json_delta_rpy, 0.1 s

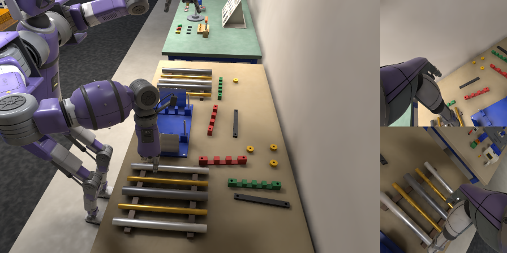R 517 -312 183, -13 38 -91, 18 -90 -40, 72, tips 15 -12 123, 15 106 124, 6 44 74, -10 40 66. L 573 101 495, 0 0 -100, -100 0 0, 72, tips 15 12 123, 15 -106 124, 6 -44 74, -10 -40 66. Base. Camera 677 -820 784, -6 73 -68, 100 8 0

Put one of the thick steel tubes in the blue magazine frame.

{"right": {"position": {"x": 5.3, "y": -6.3, "z": 3.8}, "rotation": {"roll": -3.7, "pitch": -0.3, "yaw": -2.1}}}
